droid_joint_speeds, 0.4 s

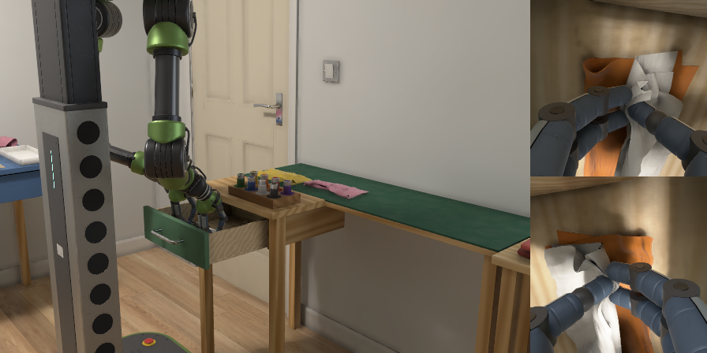R joints -51 -27 101 -49 -51 -104, 301 -78 695, 15 0 -99, -99 2 -15, 0, tips 0 -14 142, 12 -1 144, -12 -2 144. L joints -48 -28 102 -50 -49 -104, 300 94 694, 16 0 -99, 99 4 16, 0, tips 0 16 143, 12 2 144, -12 2 145. Torso joints 644. Base. Camera -707 -1579 1337, 61 75 -24, 77 -63 0

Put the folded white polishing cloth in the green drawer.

[-0.06, -0.02, 0.00, 0.00, -0.04, 0.05, 1.00, 0.000, 0.000, 0.000, 0.000, 0.000, 0.000, 0.000, 0.000, 0.000, -0.07, -0.01, 0.00, 0.00, -0.05, 0.04, 1.00, 0.000, 0.000, 0.000, 0.000, 0.000, 0.000, 0.000, 0.000, 0.000, 0.000, 0.000, 0.000, 0.000]
